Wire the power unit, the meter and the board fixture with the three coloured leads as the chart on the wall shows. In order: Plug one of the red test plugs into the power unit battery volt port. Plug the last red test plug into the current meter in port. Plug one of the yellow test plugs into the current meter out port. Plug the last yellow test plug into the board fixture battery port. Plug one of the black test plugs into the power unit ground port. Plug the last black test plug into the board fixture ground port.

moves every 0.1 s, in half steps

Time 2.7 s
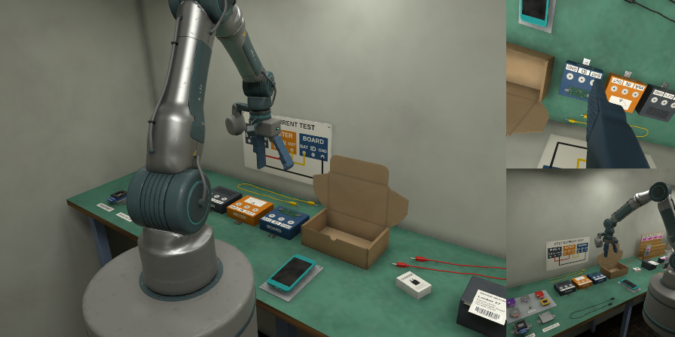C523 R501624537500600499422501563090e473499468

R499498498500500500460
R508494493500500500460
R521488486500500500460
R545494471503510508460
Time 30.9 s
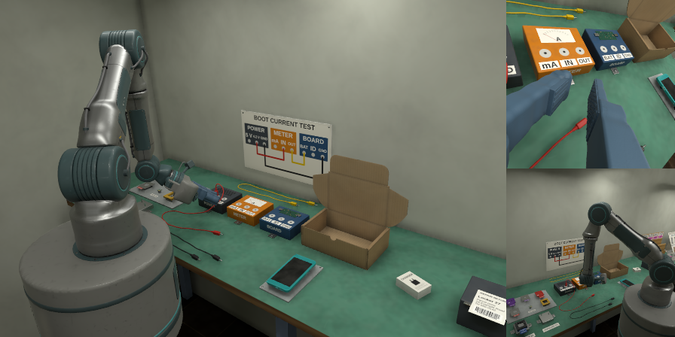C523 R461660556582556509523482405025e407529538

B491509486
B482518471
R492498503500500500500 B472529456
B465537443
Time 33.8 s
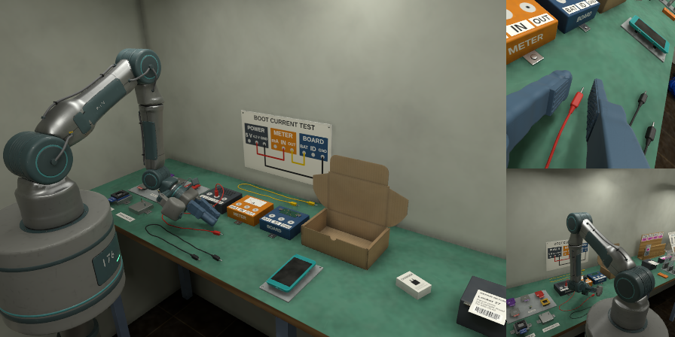C523 R458677545576557469474483405025e408545566

R500512494500498500500
R499502496
hold
hold
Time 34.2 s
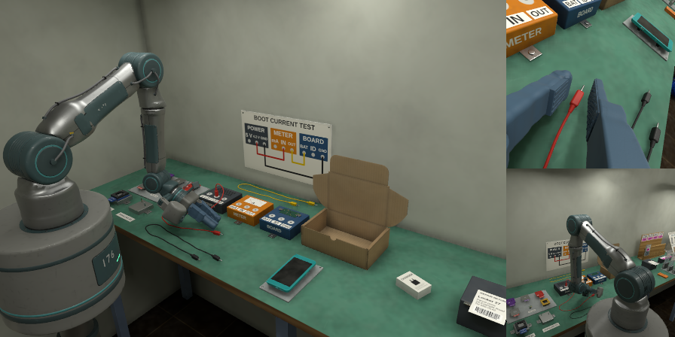C523 R458679545577557469475482405025e409547566

hold
R497502499
R499508498
R501516496500502500500
R502520495
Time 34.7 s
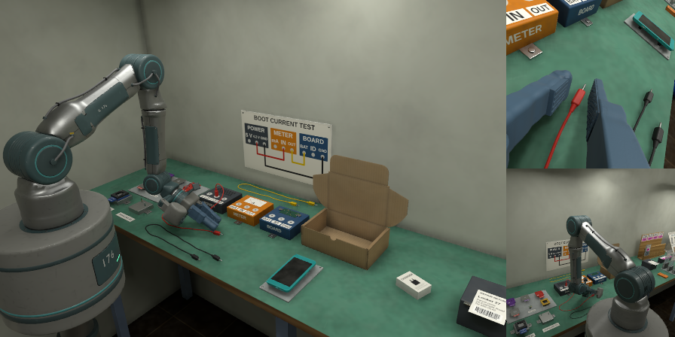C523 R458681545576557469474482405025e409549567

R502522493500502500500
R502518493500502500500
R500514494
R499508496
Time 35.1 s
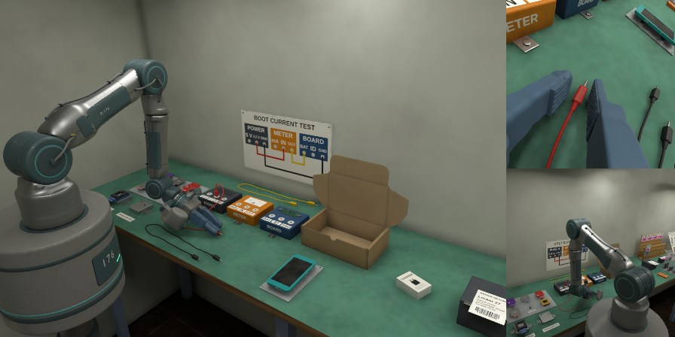C523 R459685544576556468473483405025e411553567

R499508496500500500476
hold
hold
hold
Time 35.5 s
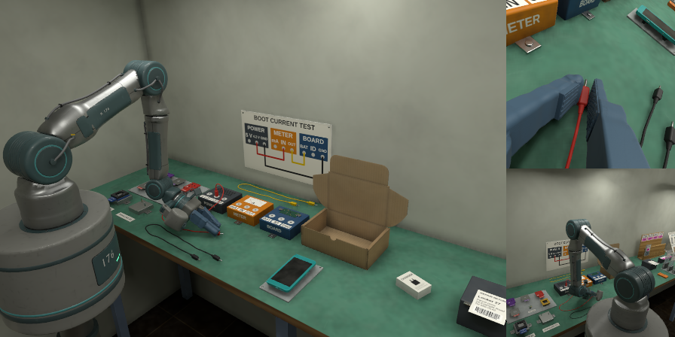C523 R459685545577556469473483405011e411554568

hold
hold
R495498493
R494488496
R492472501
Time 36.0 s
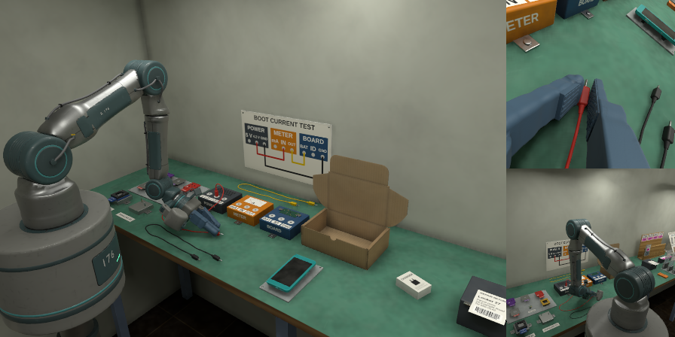C523 R459685544576556468473483405010e411553567

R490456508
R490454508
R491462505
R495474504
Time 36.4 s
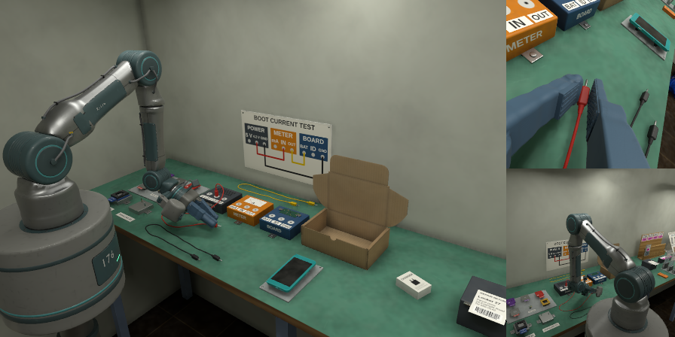C523 R457677546576557468473483405012e407545566

hold
hold
R497498499
hold
hold
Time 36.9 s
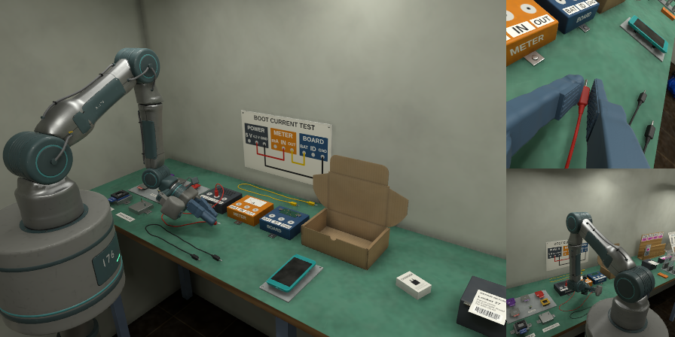C523 R457675546576556468473483405010e407544566

R503482501
R506468506504504499500
R511466513524518496500
R515474518544532491500
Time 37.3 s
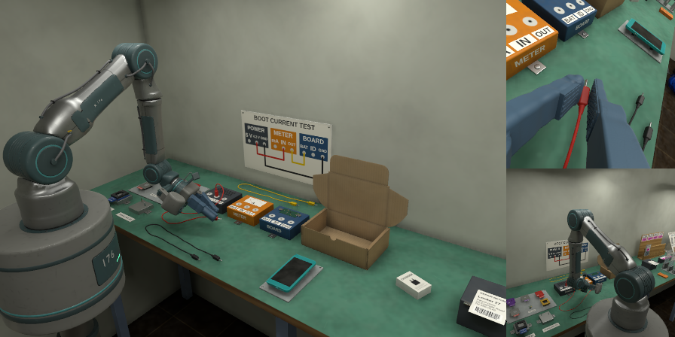C523 R459671548575557468468489406010e406539563

R518482521555540489500
R519486523559544488500
R519488523561546487500
R519490523560546490500
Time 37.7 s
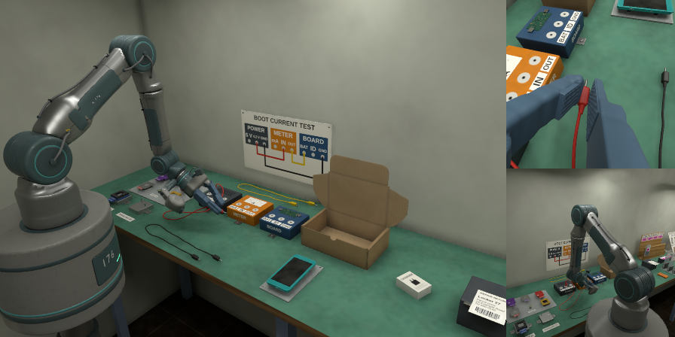C523 R463668552571564470442528423010e407534559

R519490525560546490500
R521490524558546490500
R519490523558548490500
R519488525558550490500
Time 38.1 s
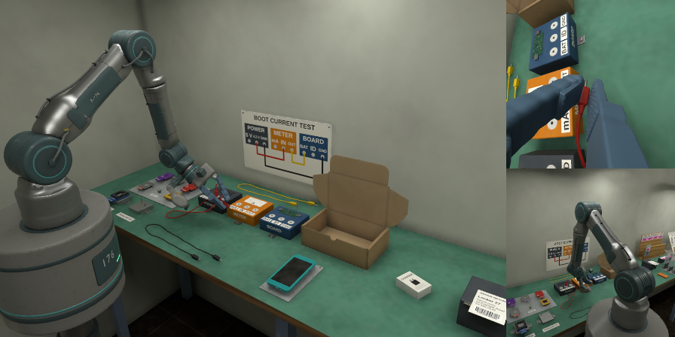C523 R467667558566570474426557464010e408530555

R519488525558550490500
R521488524556550491500
R521490524557550493500
R519488525557552493500
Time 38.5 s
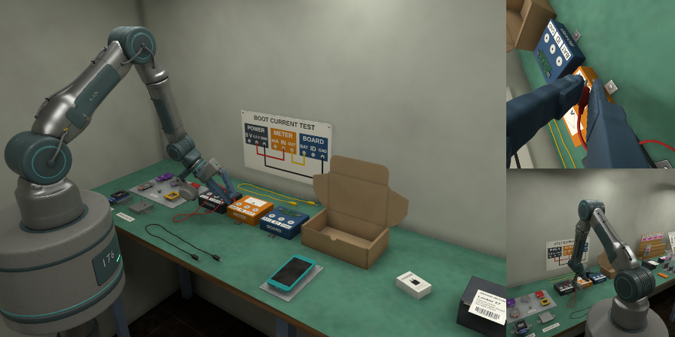C523 R472665563563575480427566517010e410527551

R519488525556552495500
R519488525554552496500
R519490523554554496500
R519490523554554496500
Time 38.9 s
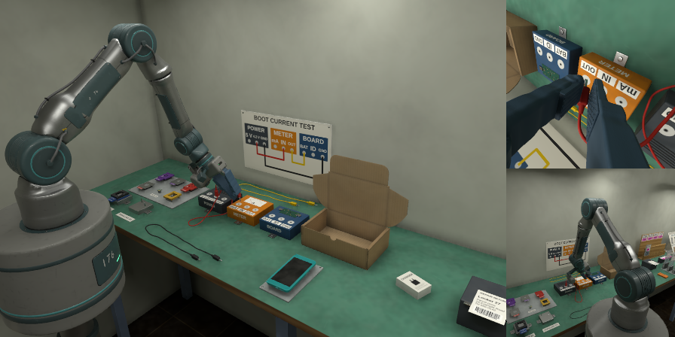C523 R476664568559580486445552566010e411525548

R519490523554554498500
R516492522554554498500
R516496520553554500500
R516500520551552501500
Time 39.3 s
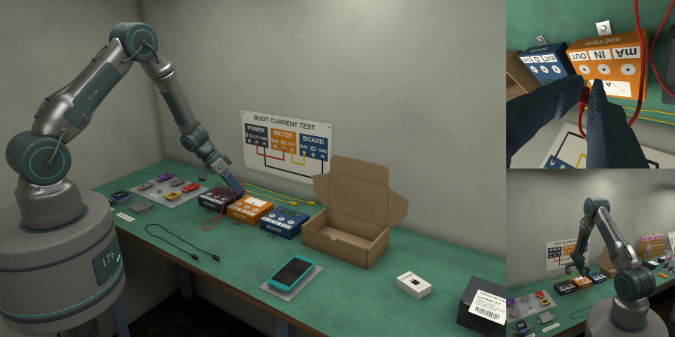C523 R480663573556583494478521595010e413525546

R514510516545546501500
R508518512534536501500
R505524507520522502500
R501522504508508499500
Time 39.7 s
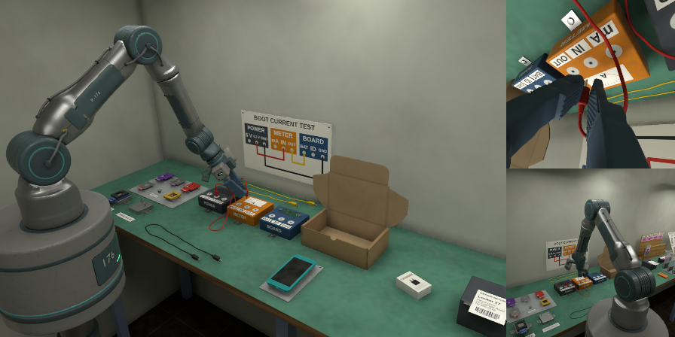C523 R483667576555584500504497600010e416528546

R498514501
hold
hold
hold
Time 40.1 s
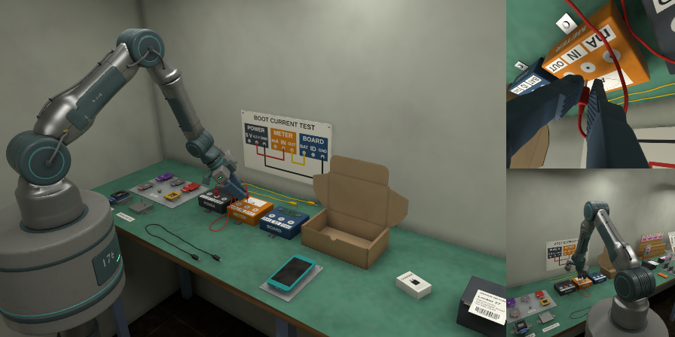C523 R483669577555583501504496600010e416529547

R499498496
R497502497
R494506496
R494508496
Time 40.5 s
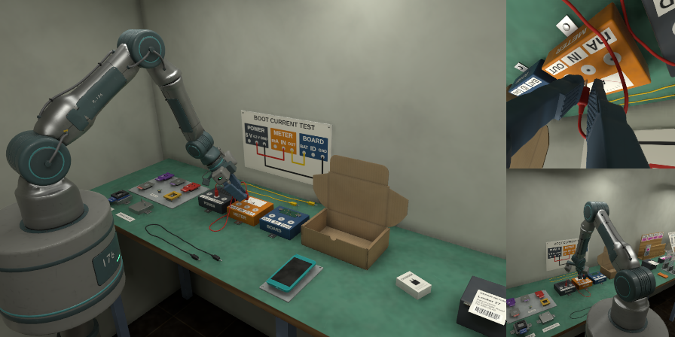C523 R482670576555584501504496600010e417530547

R495508498
R497508497
R497508497
R497508497
